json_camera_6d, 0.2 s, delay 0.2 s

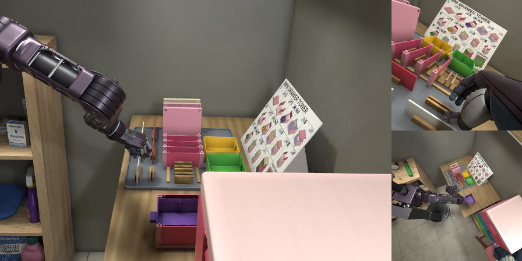R -181 79 1373, 7 78 62, 99 -10 2, 16, tips 13 25 104, 20 54 105, 5 54 105, -8 34 55, -18 33 50. Base. Camera 1525, 5 -91 -42
{"arm": {"position": [-0.181, 0.079, 1.373], "rotation": [-0.080, -0.615, 0.784, 0.995, -0.102, 0.021], "gripper": 0.016, "thumb": [0.013, 0.025, 0.104], "index": [0.020, 0.054, 0.105], "middle": [0.005, 0.054, 0.105], "ring": [-0.008, 0.034, 0.055], "little": [-0.018, 0.033, 0.050]}, "base": [0.000, 0.000, 0.000]}

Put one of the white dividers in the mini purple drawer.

{"arm": {"position": [-0.188, 0.085, 1.401], "rotation": [-0.079, -0.638, 0.766, 0.995, -0.102, 0.018], "gripper": 0.018, "thumb": [0.013, 0.024, 0.104], "index": [0.020, 0.055, 0.105], "middle": [0.005, 0.055, 0.105], "ring": [-0.008, 0.034, 0.056], "little": [-0.018, 0.033, 0.050]}, "base": [0.000, 0.000, 0.000]}
